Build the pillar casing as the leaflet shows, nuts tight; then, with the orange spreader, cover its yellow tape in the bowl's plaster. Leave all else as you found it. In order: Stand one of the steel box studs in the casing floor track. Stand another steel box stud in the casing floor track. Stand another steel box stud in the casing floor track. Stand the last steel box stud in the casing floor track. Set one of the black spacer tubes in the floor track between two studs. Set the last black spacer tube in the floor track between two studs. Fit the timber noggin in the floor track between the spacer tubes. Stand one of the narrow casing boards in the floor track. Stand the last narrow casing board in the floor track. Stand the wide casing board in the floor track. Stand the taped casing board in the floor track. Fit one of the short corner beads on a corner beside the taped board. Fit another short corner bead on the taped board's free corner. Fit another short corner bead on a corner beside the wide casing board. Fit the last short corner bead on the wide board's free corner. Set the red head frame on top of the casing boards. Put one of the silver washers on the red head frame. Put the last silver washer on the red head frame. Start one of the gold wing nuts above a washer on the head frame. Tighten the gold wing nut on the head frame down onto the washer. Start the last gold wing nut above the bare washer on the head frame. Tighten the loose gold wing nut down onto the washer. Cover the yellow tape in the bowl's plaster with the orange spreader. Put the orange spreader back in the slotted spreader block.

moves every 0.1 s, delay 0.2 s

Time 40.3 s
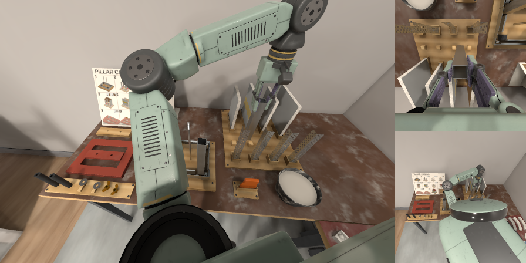C547 R555570348500600501400500508027e475536324 E483547

R447500494
R448500492
R449501491e459508476
R455502492
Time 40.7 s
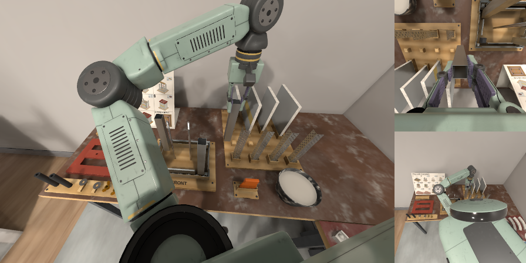C547 R532570346500600500400500508027e455539317 E483547

R462503493
R469504494e476501478
R476504495e481492476
R484503496e487494483
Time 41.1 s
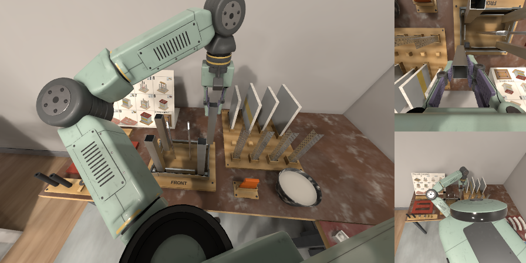C547 R514571342500600500400500508027e439543308 E483547

R490502497
hold
hold
R500499500
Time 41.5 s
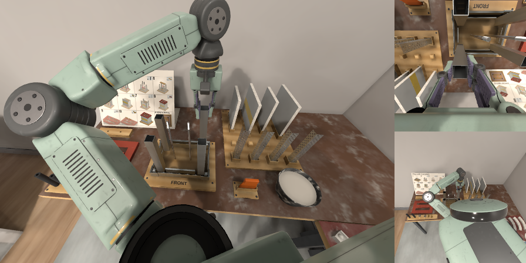C547 R507572341500600500400500508027e433542301 E483547

hold
R500500500
R500505500
R500511500
R500518500
R500522500
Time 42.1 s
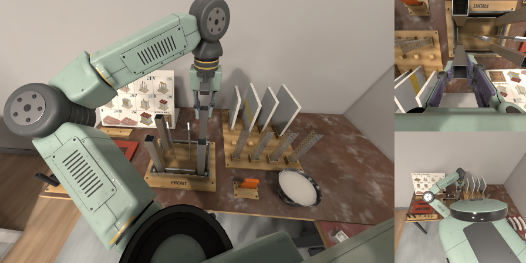C547 R507573341500600500400500508027e433543301 E483547

R500520500
R500515500
R500510500
R500506500
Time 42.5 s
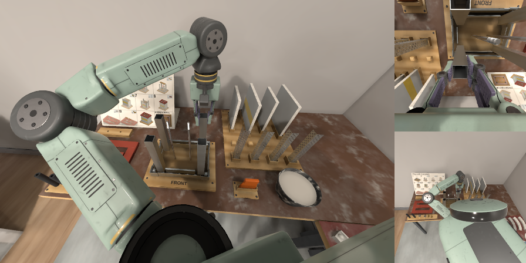C547 R507581341500600500400500508027e431547301 E483547

hold
hold
R500501500500500500510
hold
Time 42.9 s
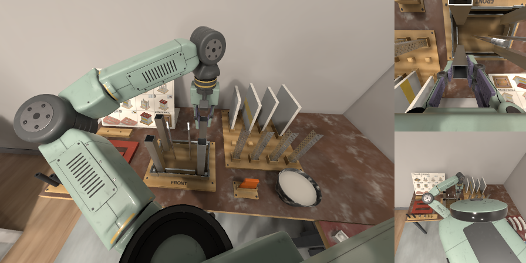C547 R507585341500600500400500508027e430549301 E483547

hold
hold
R500498500
R500491500
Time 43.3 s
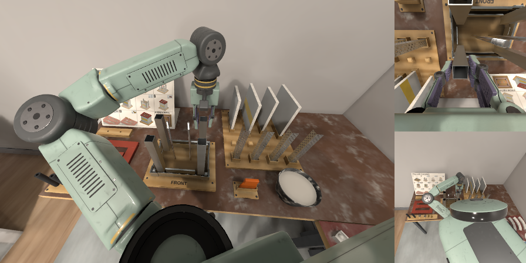C547 R507585341500600500400500508038e430549301 E483547

R500480500
R500465500
R500455500
R496459499500499500500e507479494
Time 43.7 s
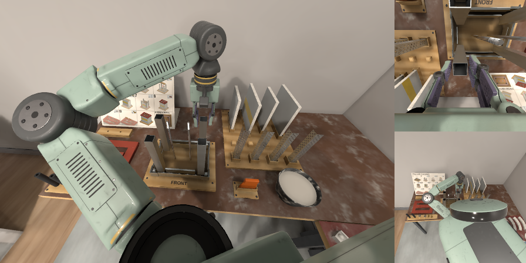C547 R507581341500600500400500508038e431547301 E483547

R490472497500497500500
R476486493500493500500
R463497489500490500500
R451503485500487500500e471505459
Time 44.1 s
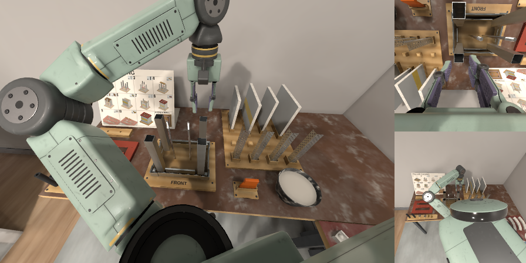C547 R506566341500600500400500507038e433539299 E483547

R443505483499485500500e470499445
R440505482499484500500e473502443
R441505482500484500500e479501443
R441508482500484501500e484501442
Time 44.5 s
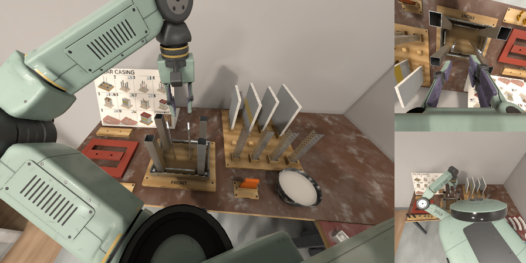C547 R486564335500600500401501488038e422540282 E483547

R440511482499484501500e487503444
R443517482499485500500e493502446
R444521483500485500500e495506451
R444523483500485501500e495513457
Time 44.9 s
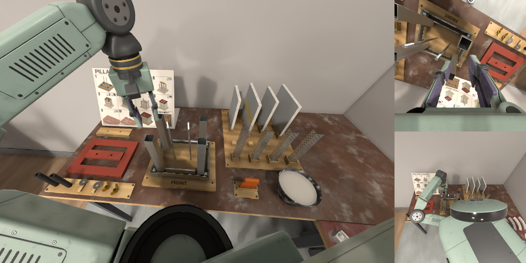C547 R460568327501600500406501465038e414542257 E483547

R445523483500486501500e501505459
R443525483499485501500e504503461
R445523483500485501500e503507469
R444523484500485501500
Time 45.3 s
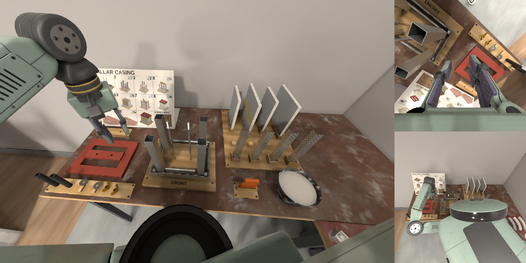C547 R436578320501600500416501445038e412545237 E483547

R445523484500485501500
R445524484500485501500
R444524484500485501500
R444523484500485501500
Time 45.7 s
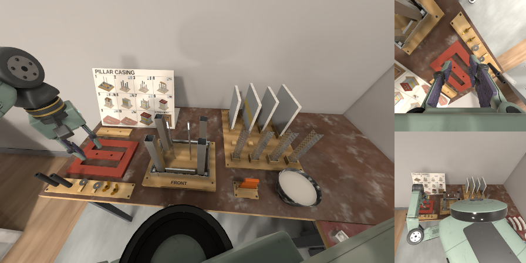C547 R412588312501600500431501428038e413550225 E483547

R447522485500486501500
R453520486500488501500
R462516490500490501500
R474511494500493501500
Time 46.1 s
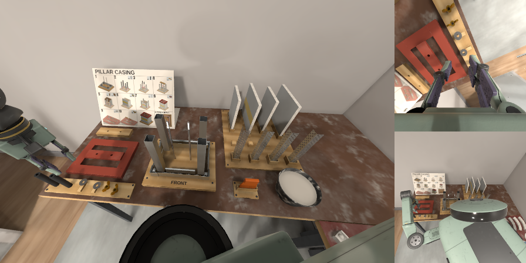C547 R388598305501600500448500415038e412557220 E483547

R485506497500496501500
R493503499
hold
hold
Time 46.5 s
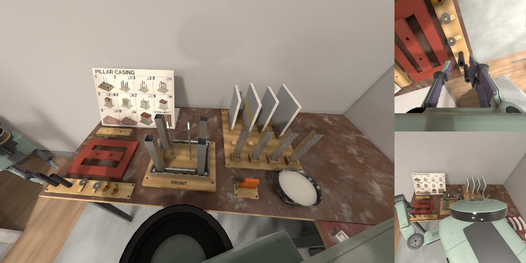C547 R377603302501600500458500409038e412559220 E483547

hold
hold
hold
R500504501
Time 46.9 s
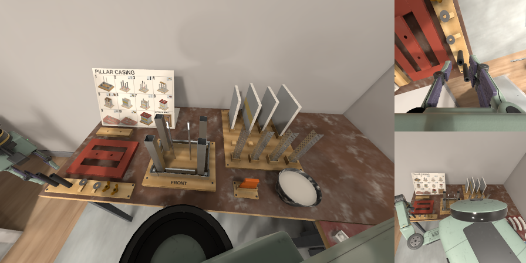C547 R376603301500600500458500409038e411560220 E483547

R500509501
R500514501
R499515500
R499512500
R500507500
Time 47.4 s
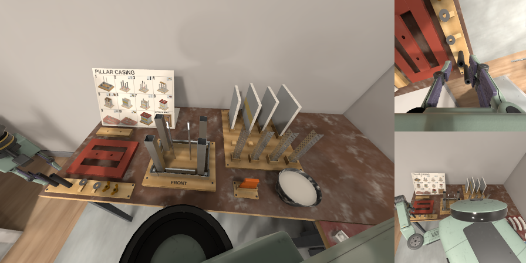C547 R376606302500600500458500409038e411561220 E483547

hold
hold
R500500500500499500473
hold
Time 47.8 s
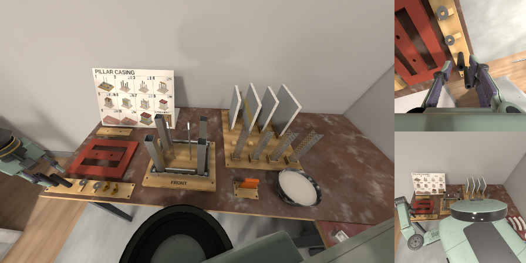C547 R375610302500600500458500409038e411563220 E483547

hold
hold
hold
hold
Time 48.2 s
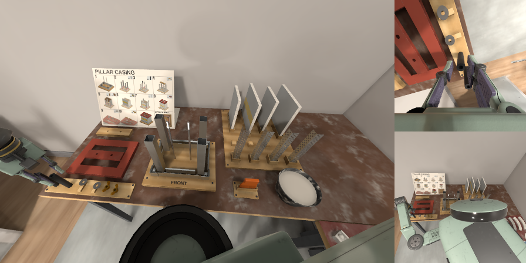C547 R375610302500600500459500409030e411563220 E483547

hold
hold
R500500500500500500495
R500500500500500500504
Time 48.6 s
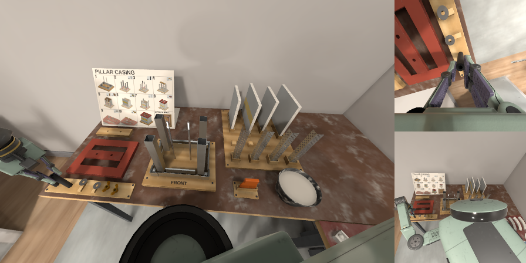C547 R375610302500600500459500409015e411563220 E483547

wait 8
R501490500
R501479500
R501467500
R503460501500501500500
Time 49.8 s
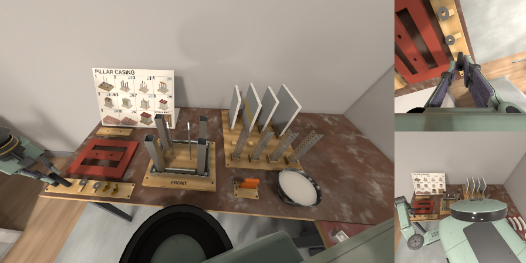C547 R376607302500600500459500409015e411562220 E483547

R512463503500504500500
R523471506499507500500
R536475509499510500500
R545477512500512500500
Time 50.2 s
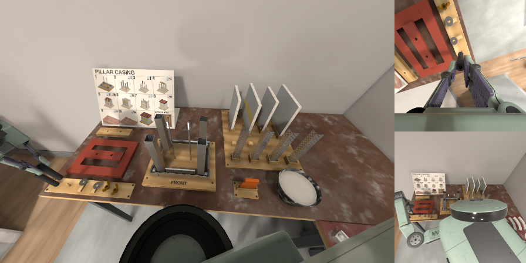C547 R378594302500600500457500410015e412555222 E483547

R550477513500513500500e504485503
R549477513500513499500e503485508
R550477513500514498500e503485510
R549478513500514499500
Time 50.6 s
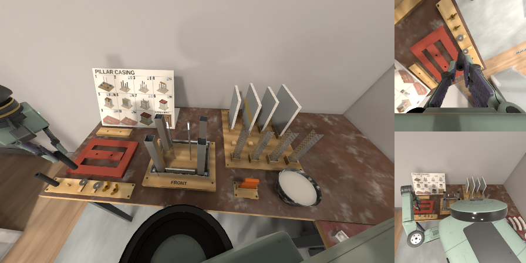C547 R396583307499600500442499418015e414549222 E483547

R549477514500514499500
R550476514500513499500
R549477513500513499500e499491524
R550477513500514499500e497496530
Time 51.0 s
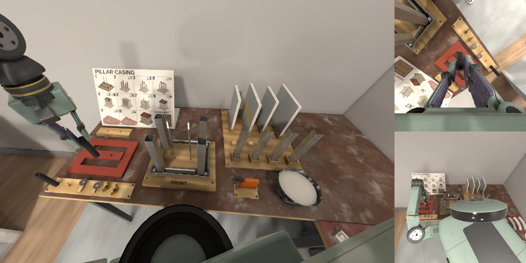C547 R420572313499600500425499434015e415542227 E483547

R550477514500514499500e499493533
R550476514500513499500e503488534
R550476514500513499500e504488536
R551477514500514499500
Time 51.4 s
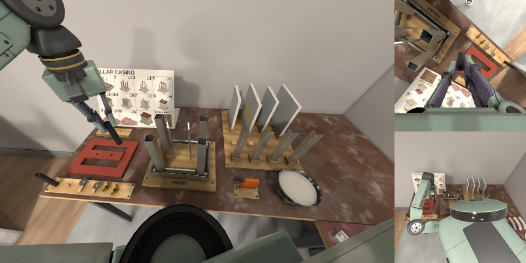C547 R438563318499600500415499448015e415539239 E483547

R549480513500514500500
R551481513500514500500
R552485514500514499500e515488541
R551492514500514499500e516490539
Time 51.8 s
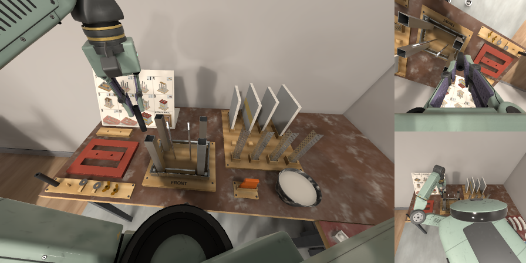C547 R463553324499600500405499469015e418532254 E483547

R547497513500513499500
R542498511500511499500
R533499509501509499500
R526500507501507500500
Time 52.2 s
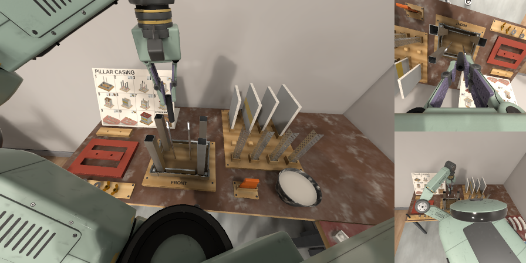C547 R484549330499600499401499488015e426527271 E483547

R517500505500505500500
R510500503500503499500e503503511
R505500501e500504507
hold
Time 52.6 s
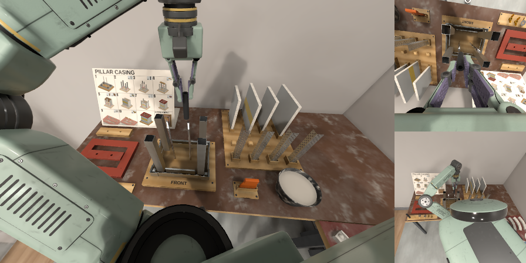C547 R494549332499600499400499498015e431524279 E483547

R500500500
hold
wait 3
R500500496
R499501491
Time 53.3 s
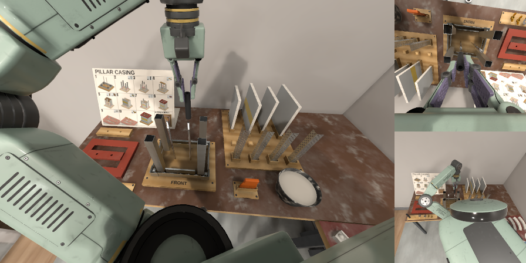C547 R495549333500600500400500498015e431526281 E483547

R499501491
R500501493
hold
hold
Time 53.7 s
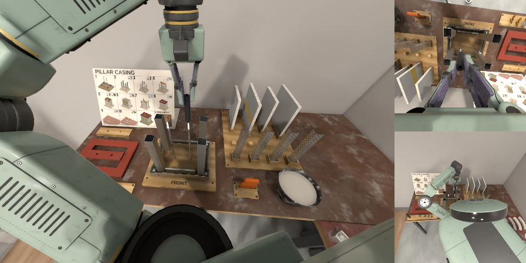C547 R494549330500600500400500498015e430526279 E483547

R500502500
R500505500
R500506500
R500505500
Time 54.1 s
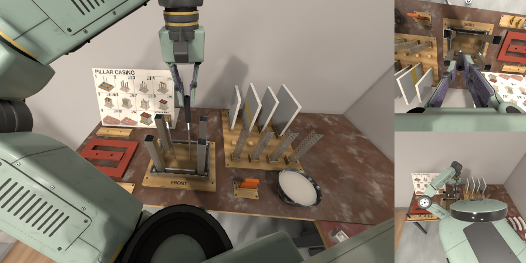C547 R495550329500600500400500498015e429526279 E483547

R500503500
hold
hold
R500509500
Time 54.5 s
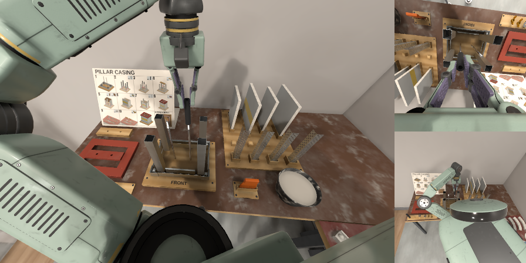C547 R495552329500600500400500498015e429527279 E483547

R500520500
R500536500e491513499
R500547500e488517498
R500551500e487520500
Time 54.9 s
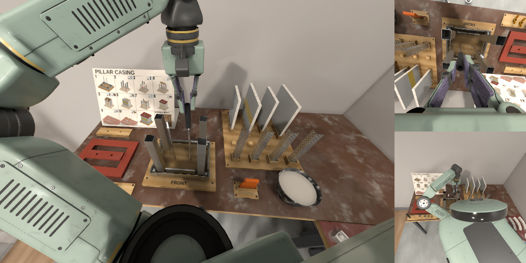C547 R495556329500600500400500498015e427529279 E483547

R499552500e488521501
R500547500
R500541499
R500533499
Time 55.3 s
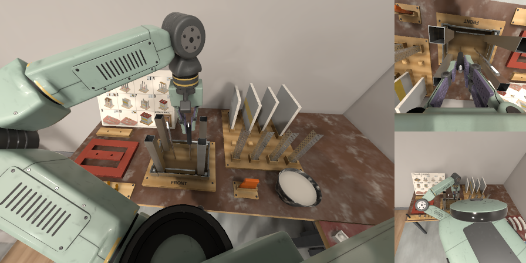C547 R494580329500600499400500498015e422537279 E483547

R500525500
R500517500
R500510500
R500504500
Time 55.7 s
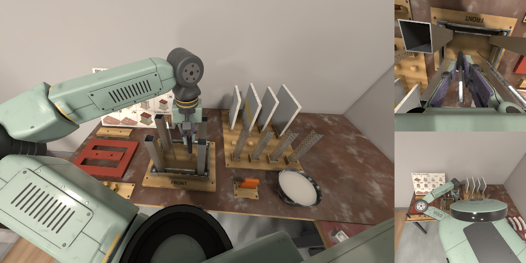C547 R495592329500600500400500498015e419544280 E483547

hold
hold
R500500500500500501515
hold
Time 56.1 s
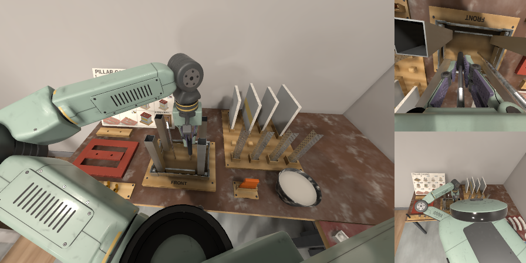C547 R495595329500600500400500498015e419545280 E483547

R500500500500500500500
hold
R500498500
R500491500
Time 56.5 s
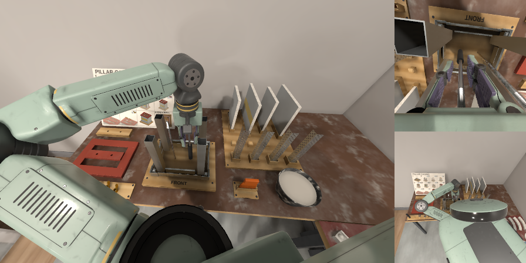C547 R494595329500600500400500498031e419545281 E483547

R500482500
R500466500e506484496
R500452500e509478496
R500445500e511477497
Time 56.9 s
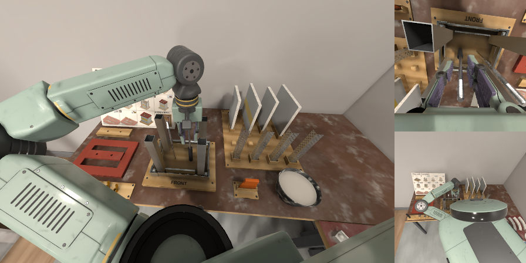C547 R494590329500600500400500498030e420543280 E483547

R500448500500500500506e511479498
R495461499500499500500
R488476497500497500500
R474491495499494500500
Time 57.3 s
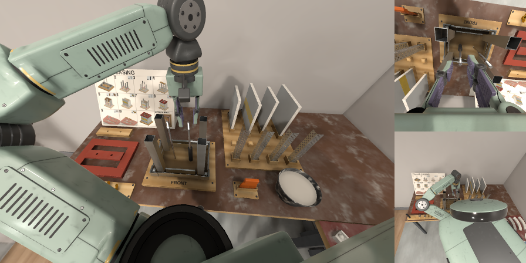C547 R494567329500600500400500498033e424534279 E483547

R461500492499490500500
R450505490500487501500e481514463
R443507489500486501500e482515458
R440510488500485501500e483518456
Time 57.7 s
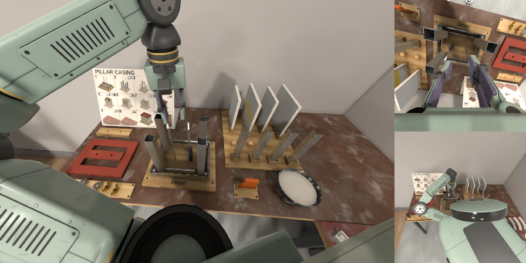C547 R482564326501600500401501487036e420535271 E483547

R442513488500485500500e491507451
R443516489500486500500e495505452
R443518488500486501500e497508458
R444520489500486501500e502503460
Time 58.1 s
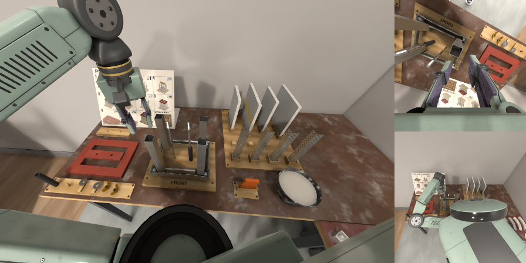C547 R456569321500600500406501465036e414541252 E483547

R444520489500486501500e503503465
R444519489500486501500e500510473
R443521489500486501500e498515478
R443521489500486501500e498515482
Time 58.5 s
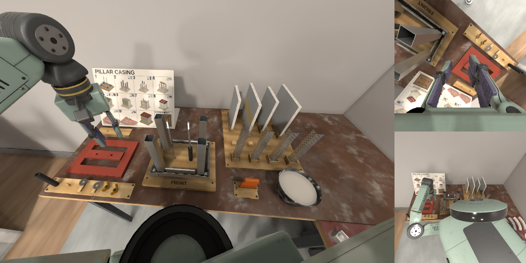C547 R432577317500600500415500447036e413544234 E483547

R443520489500485501500e503504483
R444520490500486501500e505496486
R442520489500486501500e503500490
R444520489500486501500
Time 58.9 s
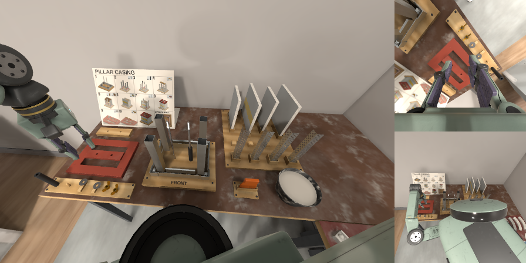C547 R407586312500600500429500430036e413549226 E483547

R444520490500486501500
R444520491500486501500
R446520491500486501500
R454517492500488501500
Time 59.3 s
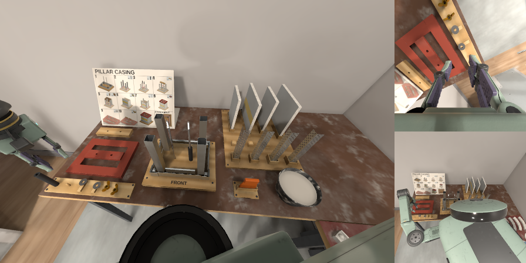C547 R383594307501600500445500417036e413551223 E483547

R464513494500491502500
R474509496500494502500
R484506499501496501500
R492503500
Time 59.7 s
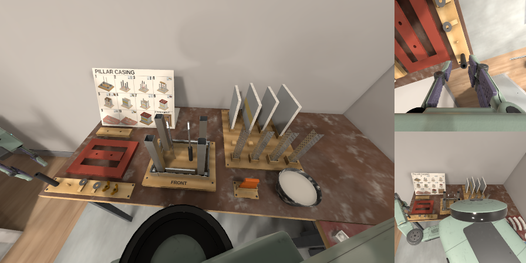C547 R365601303500600499459500409036e411555227 E483547

hold
hold
hold
hold
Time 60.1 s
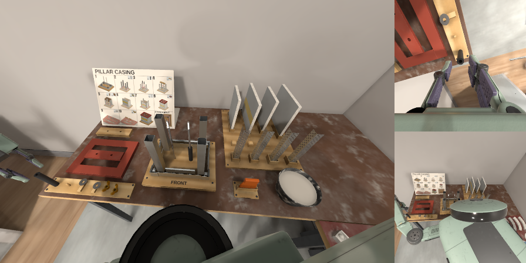C547 R362602303500600500461500408036e410556228 E483547

R500505501
R500510501
R500514501
R500516500
R500513500
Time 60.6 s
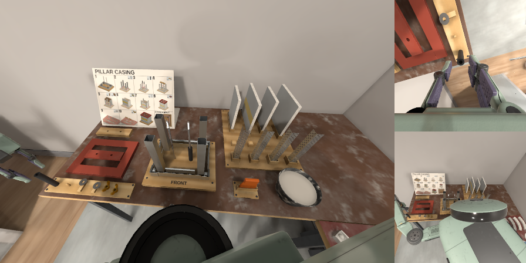C547 R362604303500600500461500408036e410557228 E483547

R500508500
R500503500
hold
R500500500500500500474
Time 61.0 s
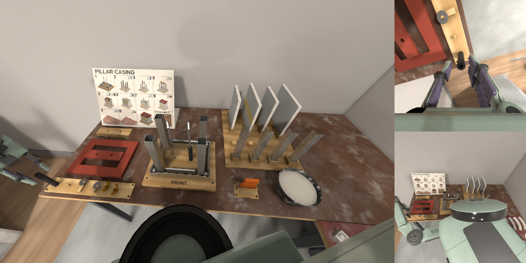C547 R362609303500600500461500408036e410560227 E483547

hold
hold
hold
hold
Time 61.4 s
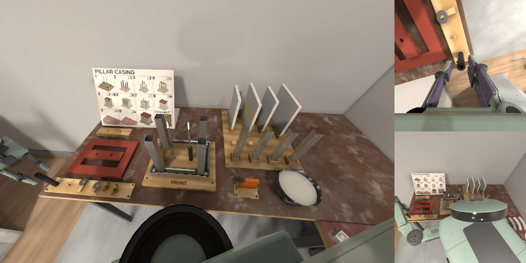C547 R362610303500600500461500408031e410560227 E483547

hold
hold
hold
hold
